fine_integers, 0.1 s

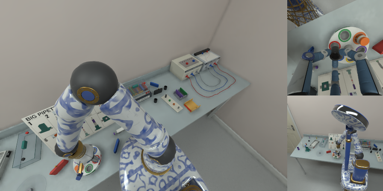R 246 301 908, 1 0 -100, 78 63 0, 24, tips 0 -20 146, 17 10 146, -18 10 146. Base. Camera 5 112 1598, 53 -32 -78, -52 -86 0
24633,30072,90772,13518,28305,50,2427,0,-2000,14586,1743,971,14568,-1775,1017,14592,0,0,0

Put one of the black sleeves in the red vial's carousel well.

24576,30086,88541,13515,28299,63,984,0,-864,14077,378,161,13893,-349,62,13873,-4,-7,1
